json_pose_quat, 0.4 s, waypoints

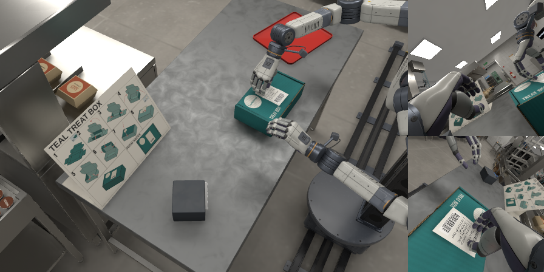R 547 130 937, 0 0 -100, 5 100 0, 30, tips 15 24 124, 21 69 125, 4 69 125, -12 71 122, -28 72 109. L 418 337 991, 87 -5 -50, -50 3 -87, 27, tips 15 -26 125, 21 -68 126, 4 -67 125, -13 -68 122, -27 -70 109. Base. Camera 226 1114 2010, 31 -49 -81, -85 -53 0
{"right": {"position": [0.547, 0.130, 0.937], "rotation": [0.001, 0.027, 1.000, 0.000], "gripper": 0.030, "thumb": [0.015, 0.024, 0.124], "index": [0.021, 0.069, 0.125], "middle": [0.004, 0.069, 0.125], "ring": [-0.012, 0.071, 0.122], "little": [-0.028, 0.072, 0.109]}, "left": {"position": [0.418, 0.337, 0.991], "rotation": [0.345, -0.594, 0.629, -0.364], "gripper": 0.027, "thumb": [0.015, -0.026, 0.125], "index": [0.021, -0.068, 0.126], "middle": [0.004, -0.067, 0.125], "ring": [-0.013, -0.068, 0.122], "little": [-0.027, -0.070, 0.109]}, "base": [0.000, 0.000, 0.000]}

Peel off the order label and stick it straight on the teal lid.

{"right": {"position": [0.521, 0.131, 0.934], "rotation": [-0.002, 0.028, 1.000, 0.000], "gripper": 0.029, "thumb": [0.016, 0.025, 0.124], "index": [0.021, 0.070, 0.125]}, "left": {"position": [0.417, 0.337, 0.990], "rotation": [0.348, -0.596, 0.625, -0.365], "ring": [-0.013, -0.068, 0.121]}}
